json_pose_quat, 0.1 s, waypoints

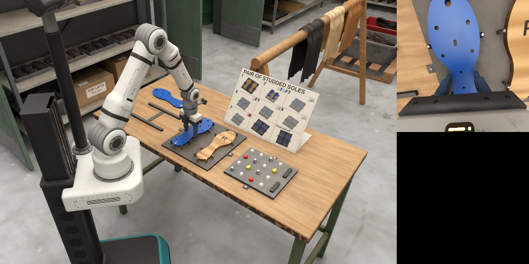R 420 275 26, 0 0 -100, 59 -81 0, 52. Base. Camera 228 -1059 1022, 14 79 -59, 99 -17 0
{"arm": {"position": [0.420, 0.275, 0.026], "rotation": [0.000, 0.950, 0.311, 0.002], "gripper": 0.052}, "base": [0.000, 0.000, 0.000]}

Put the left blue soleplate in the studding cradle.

{"arm": {"position": [0.420, 0.275, 0.024], "rotation": [-0.001, 0.950, 0.311, 0.002], "gripper": 0.066}, "base": [0.000, 0.000, -0.001]}
